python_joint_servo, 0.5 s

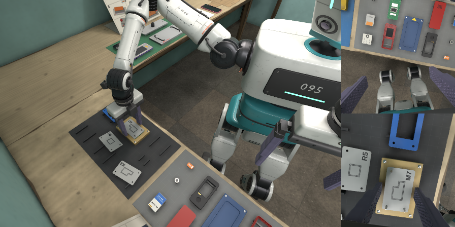R joints 22 118 -50 117 -76 57 -65, 270 -519 29, 0 0 -100, -94 34 0, 66. L joints 121 9 -85 87 121 -100 82, 372 -17 286, 0 0 -100, 0 -100 0, 128. Torso joints 317. Base. Camera 618 -199 681, -57 -24 -78, -38 92 0
right.servo_j([0.379, 2.054, -0.870, 2.035, -1.322, 0.996, -1.126])
right.gripper.move(0.066)
left.servo_j([2.115, 0.161, -1.491, 1.518, 2.106, -1.750, 1.428])
left.gripper.move(0.128)
torso.move(0.317)
base.move(0.000, 0.000, 0.000)

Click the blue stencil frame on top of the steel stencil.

right.servo_j([0.461, 2.121, -0.965, 1.910, -1.200, 1.032, -1.348])
right.gripper.move(0.070)
